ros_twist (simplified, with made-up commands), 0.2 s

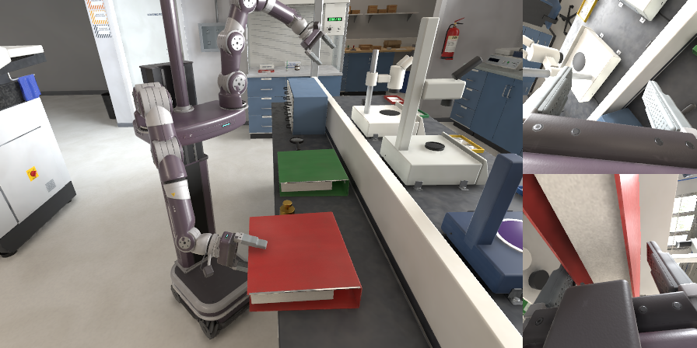R 617 -187 902, 79 58 -19, 15 12 98, 94. L 226 635 1370, 52 50 -69, -15 -74 -65, 94. Camera 1099 -621 1536, -64 60 -48, 69 72 -2

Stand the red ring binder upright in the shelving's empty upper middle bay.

right_twist: {linear: {x: 0.052, y: 0.044, z: -0.006}, angular: {x: 0.37, y: -0.46, z: 0.01}}
right_gripper: {position: 0.094}
left_twist: {linear: {x: 0.000, y: 0.000, z: 0.000}, angular: {x: 0.00, y: 0.00, z: 0.00}}
left_gripper: {position: 0.094}
